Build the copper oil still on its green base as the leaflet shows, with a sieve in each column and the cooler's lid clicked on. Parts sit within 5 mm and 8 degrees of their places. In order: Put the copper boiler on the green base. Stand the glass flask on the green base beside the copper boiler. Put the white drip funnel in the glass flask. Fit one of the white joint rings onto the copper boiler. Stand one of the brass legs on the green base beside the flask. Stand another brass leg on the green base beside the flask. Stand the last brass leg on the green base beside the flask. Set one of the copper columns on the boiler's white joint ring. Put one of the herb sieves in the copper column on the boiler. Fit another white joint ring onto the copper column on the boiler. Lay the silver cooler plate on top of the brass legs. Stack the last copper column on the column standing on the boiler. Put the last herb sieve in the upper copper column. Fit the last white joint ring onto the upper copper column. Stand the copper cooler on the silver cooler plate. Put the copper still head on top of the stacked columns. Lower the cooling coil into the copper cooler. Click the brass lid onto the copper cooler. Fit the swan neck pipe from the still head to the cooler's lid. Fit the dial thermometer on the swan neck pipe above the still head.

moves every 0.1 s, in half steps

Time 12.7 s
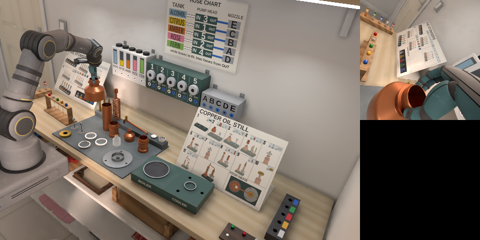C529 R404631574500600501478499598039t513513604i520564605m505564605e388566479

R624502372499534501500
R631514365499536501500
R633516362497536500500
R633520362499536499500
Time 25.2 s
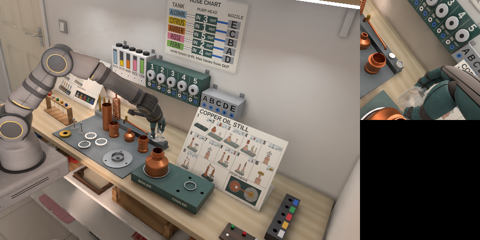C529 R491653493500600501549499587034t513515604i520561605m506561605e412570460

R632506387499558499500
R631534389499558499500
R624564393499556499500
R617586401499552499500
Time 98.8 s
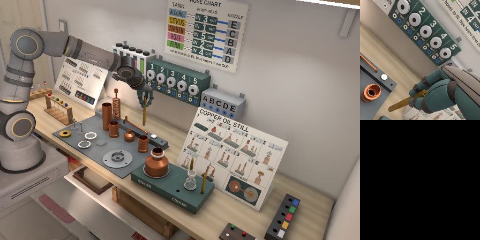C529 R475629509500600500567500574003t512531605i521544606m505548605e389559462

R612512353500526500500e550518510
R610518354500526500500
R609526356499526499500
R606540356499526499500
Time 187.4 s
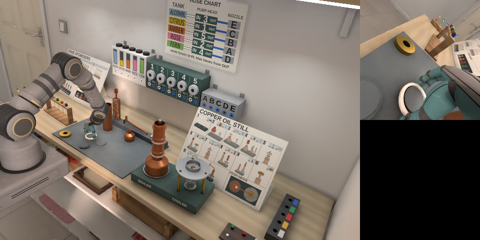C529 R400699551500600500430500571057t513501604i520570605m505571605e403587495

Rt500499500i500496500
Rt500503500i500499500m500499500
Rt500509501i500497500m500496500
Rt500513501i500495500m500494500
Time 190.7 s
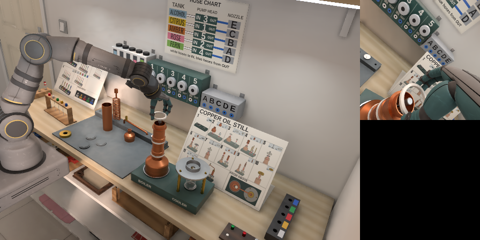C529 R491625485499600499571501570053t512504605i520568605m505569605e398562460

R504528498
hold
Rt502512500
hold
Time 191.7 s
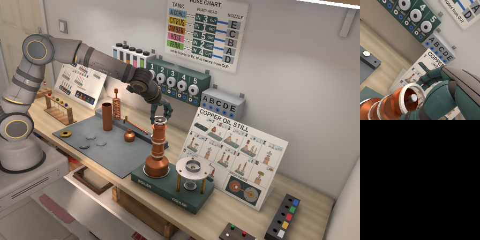C529 R491629485500600499572501570053t513504605i520568605m505569605e399562461

hold
R501500501
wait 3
R501502501
R502504504
R503506505497500500500
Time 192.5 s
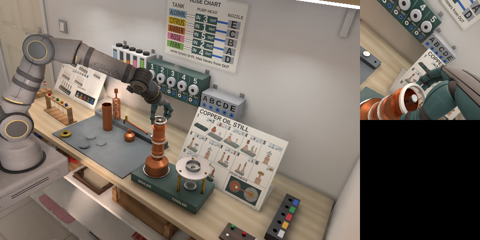C529 R491629485500600499572501570053t513504605i520568605m505569605e399562461

R503508505
R503510503
R501512501
R500514500
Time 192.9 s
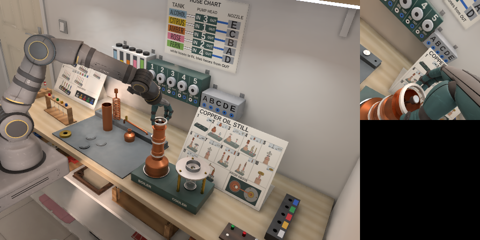C529 R491631486500600498572502570053t513504605i520568605m505569605e400563462

R500514500t500512500
R500514500
R500514500
R501514501
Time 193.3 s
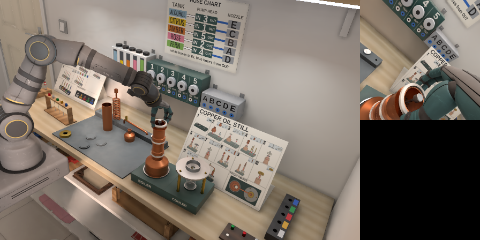C529 R491633486500600498572502570053t513504605i520568605m505569605e400563462

R501514501
R501514501
R500512500
R500508500
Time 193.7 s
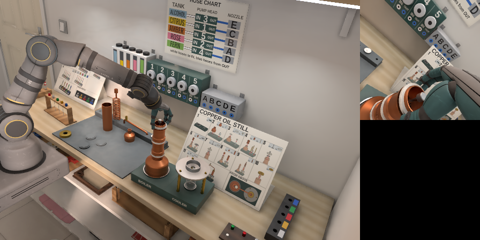C529 R492635486500600498572502570053t513504605i520568605m505569605e401564462

hold
hold
hold
Rt500509500i500495500m500496500
Rt500503500i500498500m500499500
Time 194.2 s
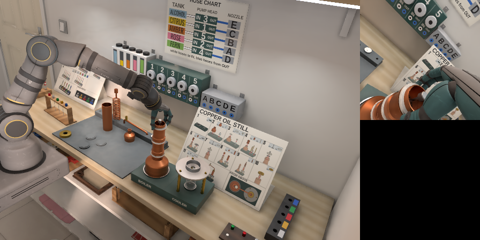C529 R491636486500600498572502570053t513504605i520568605m505569605e401564462

Rt500499500i500501500m500501500
Rt500499500i500501500m500501500
Rt500498500i500502500m500502500
Rt500498500i500503500m500503500
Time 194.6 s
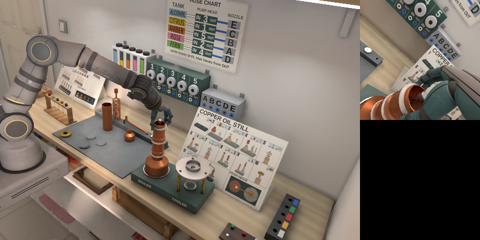C529 R491636486500600498572502570057t513502605i520570605m505570605e401564462

Rt500494500i500507500m500507500
Rt500495500i500509500m500509500
Rt500498500
Rt500502500
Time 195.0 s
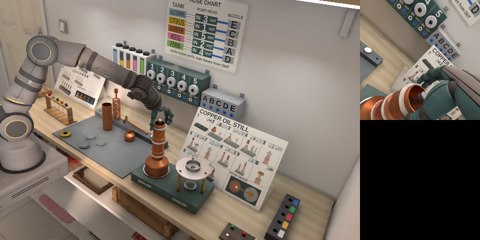C529 R491636486500600498572502570070t512496605i520579605m505579605e401564462

hold
hold
R500474500m500499500
R499450501t500503500i500498500m500497500
R491440513500498500500t500501500m500498500
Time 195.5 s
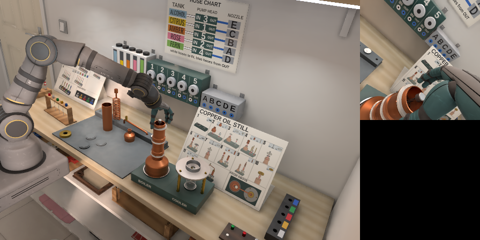C529 R491633486500600498572502570068t513499605i520579605m505579605e400563462

R478450528500492500500t500502500m500498500
R455484557501484501500t500507500i499496500m500496500
R433518582501476501500t500500499i499500500m500501500
R412544606501468501500t500499500i500501500m500501500
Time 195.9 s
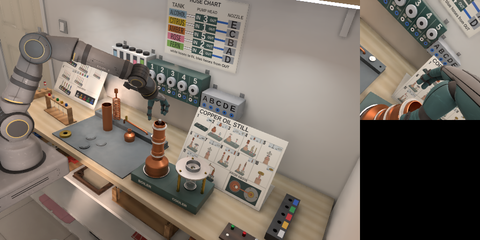C529 R486629493500600498567501574060t513504605i520576605m505576605e396561461

R398554621500462500500
R390552633500458500500t500498500
R386546637501458501500
R382538639501458501500
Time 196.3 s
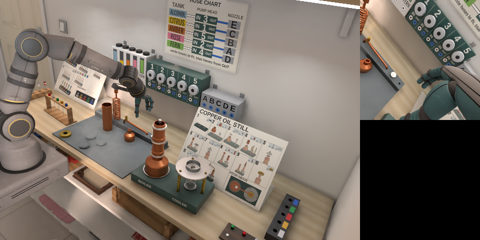C529 R469637513500600498550501587065t513501605i520578605m505578605e392560462

R382536639501456501500
R382538639501456501500
R384546637501456501500
R386550637501458501500
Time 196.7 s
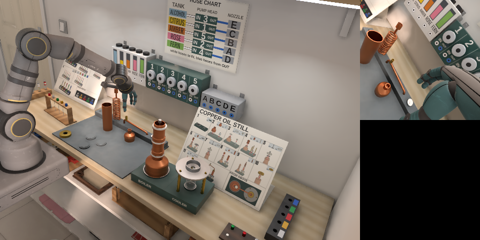C529 R451643535500600499528501596065t513501604i520578605m505578605e390561467

R385552636501458501500
R384548637503458500500e501532568
R384540637503458500500
R388532633503458500500
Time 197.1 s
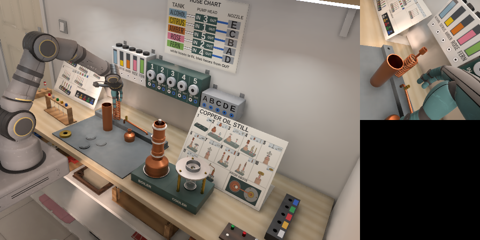C529 R433651557500600499505501600065t513501604i520578605m505578605e391566478

R397528622501462501500
R418536596501470501500
R444542566501480501500
R471536536
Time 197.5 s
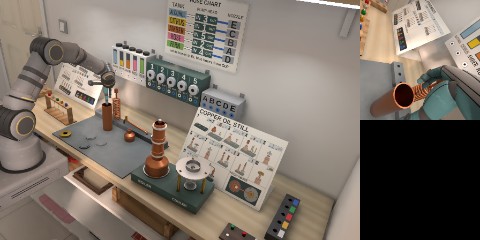C529 R418656573500600499487501599065t513501604i520578605m505578605e391573488

R488520516
R496508504
hold
hold
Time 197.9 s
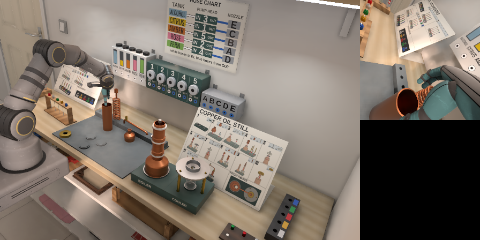C529 R417659575500600500485500599065t513501604i520578605m505578605e392574489

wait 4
R501498499
hold
hold
R501514499
R504530498501498499500
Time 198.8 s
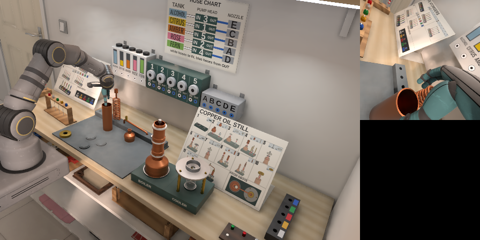C529 R417659575500600500485500599065t513501604i520578605m505578605e392574489

R504542498
R504542498
R501530499
hold
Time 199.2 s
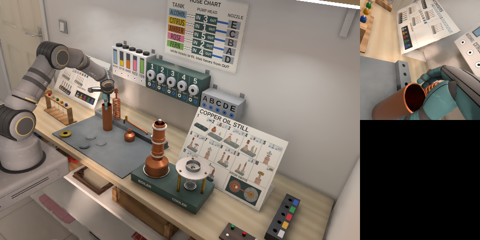C529 R417665575500600500484500599065t513501604i520578605m505578605e394577491

hold
hold
hold
Rt500503500i500497500m500497500
Rt500505500i500495500m500495500
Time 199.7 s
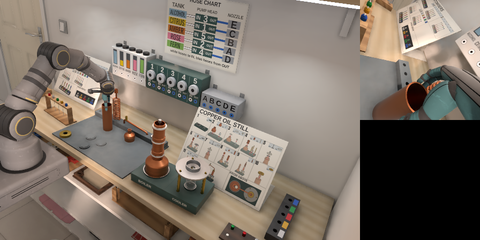C529 R417666575500600500484500599064t513501604i520578605m505577605e394577491

Rt500505500m500495500
Rt500505500i500495500m500495500
Rt500505500i500495500m500495500
Rt500505500i500495500m500495500
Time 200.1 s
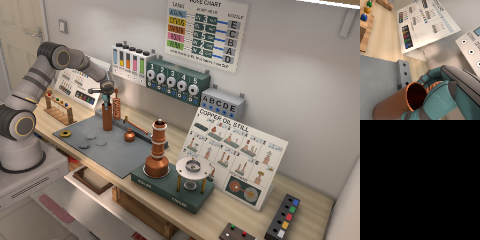C529 R417666575500600500484500599052t513507604i520571605m505571605e394577491

Rt500504500i500495500m500495500
Rt500499500i500499500m500500501
Rt500507500i500497500m500497500
Rt501515499i499494500m500494499
Rt501521497i499491499m500491497
Ri499491499m500491498
Rt501520497i499489499m500490498
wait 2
R501472499
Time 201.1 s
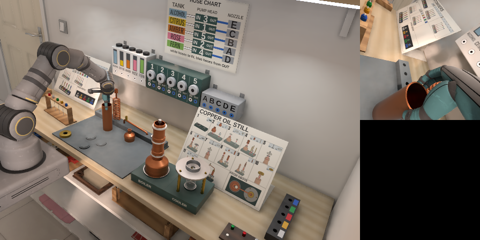C529 R417666575500600500484500599046t513510605i520568606m505568605e394577491

R505444497
R527418484500508500500
R553408467500516500500
R587404444500528500500
